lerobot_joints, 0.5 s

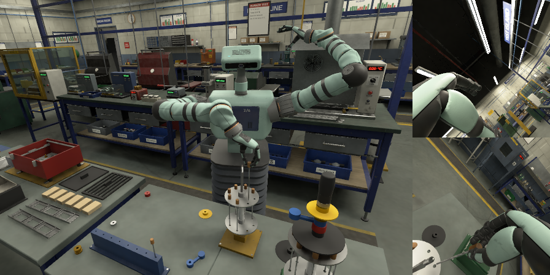R joints 99 39 -71 86 124 -68 12, 481 58 408, 0 1 -100, 26 97 1, 6, tips 13 29 105, 20 46 105, 5 49 106. L joints 117 71 27 120 152 -54 76, -151 210 791, -39 -78 -50, 25 43 -87, 81, tips 13 10 103, 18 -89 104, 3 -90 105. Torso joints 315. Base. Camera 1212 62 812, -90 -19 -39, -19 98 -4
{"right_j1.pos": 98.8, "right_j2.pos": 38.5, "right_j3.pos": -71.1, "right_j4.pos": 86.4, "right_j5.pos": 123.5, "right_j6.pos": -67.7, "right_j7.pos": 11.9, "right_grip.pos": 7, "right_thumb_x.pos": 12.5, "right_thumb_y.pos": 28.8, "right_thumb_z.pos": 105.1, "right_index_x.pos": 20.4, "right_index_y.pos": 46.1, "right_index_z.pos": 105.3, "right_middle_x.pos": 5.1, "right_middle_y.pos": 48.7, "right_middle_z.pos": 106.3, "left_j1.pos": 117.1, "left_j2.pos": 70.8, "left_j3.pos": 26.8, "left_j4.pos": 119.5, "left_j5.pos": 152.0, "left_j6.pos": -53.6, "left_j7.pos": 76.2, "left_grip.pos": 100, "left_thumb_x.pos": 12.8, "left_thumb_y.pos": 10.3, "left_thumb_z.pos": 103.3, "left_index_x.pos": 17.8, "left_index_y.pos": -89.0, "left_index_z.pos": 104.3, "left_middle_x.pos": 3.4, "left_middle_y.pos": -89.5, "left_middle_z.pos": 105.2, "t1.pos": 314.7, "forward.pos": 0.0, "left.pos": 0.0, "turn_left.pos": 0.0}

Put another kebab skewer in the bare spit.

{"right_j1.pos": 96.8, "right_j2.pos": 38.1, "right_j3.pos": -71.8, "right_j4.pos": 87.4, "right_j5.pos": 120.6, "right_j6.pos": -65.6, "right_j7.pos": 11.8, "right_grip.pos": 0, "right_thumb_x.pos": 12.8, "right_thumb_y.pos": 34.0, "right_thumb_z.pos": 103.4, "right_index_x.pos": 20.1, "right_index_y.pos": 45.0, "right_index_z.pos": 105.0, "right_middle_x.pos": 4.9, "right_middle_y.pos": 45.0, "right_middle_z.pos": 104.6, "left_j1.pos": 117.1, "left_j2.pos": 70.8, "left_j3.pos": 26.9, "left_j4.pos": 119.5, "left_j5.pos": 152.0, "left_j6.pos": -53.6, "left_j7.pos": 76.2, "left_grip.pos": 100, "left_thumb_x.pos": 12.7, "left_thumb_y.pos": 10.3, "left_thumb_z.pos": 103.3, "left_index_x.pos": 17.8, "left_index_y.pos": -89.0, "left_index_z.pos": 104.3, "left_middle_x.pos": 3.4, "left_middle_y.pos": -89.5, "left_middle_z.pos": 105.2, "t1.pos": 314.7, "forward.pos": 0.0, "left.pos": 0.0, "turn_left.pos": 0.0}
